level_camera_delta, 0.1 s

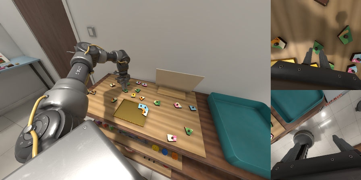R 565 247 -82, 0 100 0, 76 0 -65, 110. L -97 506 649, 0 100 0, 66 -1 75, 24. Base. Head 41 39. Camera 567, 0 64 77, 100 0 0

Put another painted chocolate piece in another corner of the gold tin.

R500500500 L501508501500500500500 B500500500
